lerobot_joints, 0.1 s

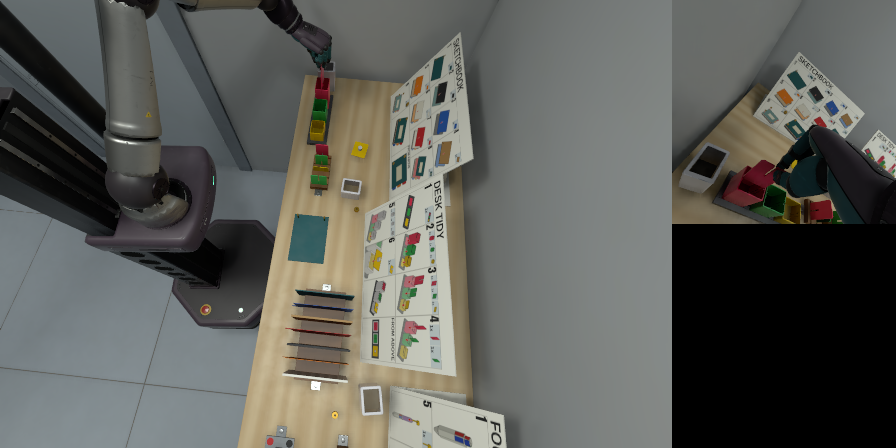R joints -73 44 -16 76 -38 55 94, 440 474 180, 10 -4 -99, 98 -18 11, 0, tips 16 39 125, 17 52 126, 7 45 65, -10 42 58, -22 41 52. Torso joints 671. Base. Camera 481 -316 881, 1 36 -93, 100 1 1
{"j1.pos": -73.3, "j2.pos": 43.6, "j3.pos": -16.1, "j4.pos": 76.2, "j5.pos": -38.0, "j6.pos": 54.9, "j7.pos": 93.5, "grip.pos": 0, "thumb_x.pos": 15.6, "thumb_y.pos": 39.1, "thumb_z.pos": 124.6, "index_x.pos": 16.7, "index_y.pos": 51.9, "index_z.pos": 125.8, "middle_x.pos": 6.5, "middle_y.pos": 44.7, "middle_z.pos": 64.5, "ring_x.pos": -10.3, "ring_y.pos": 42.0, "ring_z.pos": 57.5, "little_x.pos": -21.8, "little_y.pos": 41.3, "little_z.pos": 52.0, "t1.pos": 671.3, "forward.pos": 0.0, "left.pos": 0.0, "turn_left.pos": 0.0}

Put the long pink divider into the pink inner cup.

{"j1.pos": -73.7, "j2.pos": 42.8, "j3.pos": -16.9, "j4.pos": 79.3, "j5.pos": -38.8, "j6.pos": 51.3, "j7.pos": 96.4, "grip.pos": 0, "thumb_x.pos": 17.3, "thumb_y.pos": 47.0, "thumb_z.pos": 122.3, "index_x.pos": 18.3, "index_y.pos": 45.3, "index_z.pos": 123.1, "middle_x.pos": 6.6, "middle_y.pos": 44.7, "middle_z.pos": 64.4, "ring_x.pos": -10.5, "ring_y.pos": 41.4, "ring_z.pos": 57.4, "little_x.pos": -21.2, "little_y.pos": 40.5, "little_z.pos": 52.7, "t1.pos": 671.2, "forward.pos": -0.1, "left.pos": 0.1, "turn_left.pos": 0.0}
